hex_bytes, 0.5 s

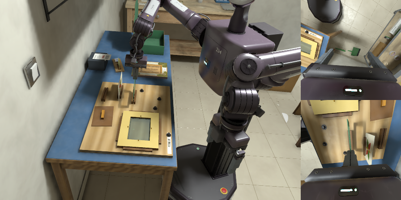R -40 712 1079, -3 100 1, -100 -3 3, 1. L 246 562 457, 0 100 0, 32 0 -95, 110. Base. Camera 874, 4 63 78, 100 -6 0

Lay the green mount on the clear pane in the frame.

D866E68604E37F0809FFF7F980D807800800800000800800800
